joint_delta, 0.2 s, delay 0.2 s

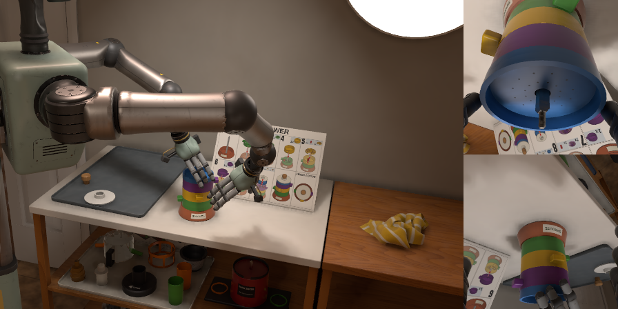R joints 96 30 -125 81 -30 30 -32, 604 -85 168, -4 54 -84, -100 -7 0, 126, tips 0 -75 145, 23 74 147, 0 74 147, -23 74 147. L joints 88 32 -108 104 -61 -28 62, 590 122 166, 42 -4 -91, 10 99 1, 109, tips 0 66 145, 23 -78 145, 0 -61 146, -23 -78 144. Torso joints 845. Base. Camera -217 -1292 937, 51 76 -39, 84 -53 6

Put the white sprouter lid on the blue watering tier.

R498499500498501500499500t500500500i500500500m500500500r500500500 L526503507516476519520515t500507500i500480487m500491500r500480488 T502 B500500500
